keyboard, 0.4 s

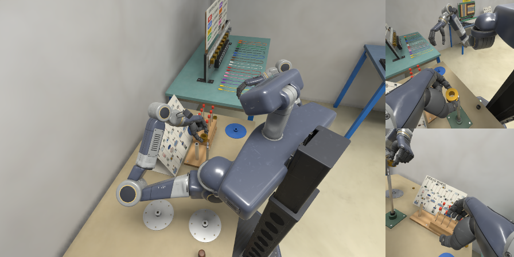R 258 670 889, -31 91 -28, -94 -26 21, 50, tips 15 14 124, 21 80 125, 4 79 126, -12 80 122, -28 82 109. L 22 646 596, 42 87 -27, -55 0 -83, 13, tips 15 -27 124, 16 -66 125, 6 -45 63, -10 -43 56, -22 -42 51. Base. Camera 1753, -3 71 71, 100 4 0

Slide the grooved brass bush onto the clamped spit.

R> x1 L> d12 f11 s7 x13
